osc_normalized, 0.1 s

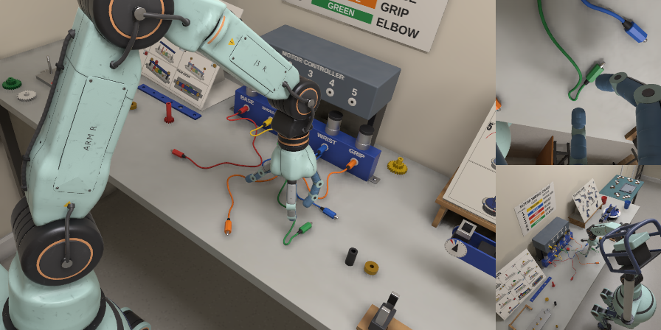R 375 -192 64, 0 -18 -98, -1 -98 18, 103, tips 0 -117 122, 26 15 147, -26 15 146. Base. Camera -253 -500 729, 63 44 -64, 62 -78 8

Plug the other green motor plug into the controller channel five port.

[0.001, -0.017, -0.005, -0.004, 0.006, 0.173, -0.44, 0.000, 0.000, 0.000, 0.000, 0.000, 0.000, 0.000, 0.000, 0.000, 0.000, 0.000, 0.000]
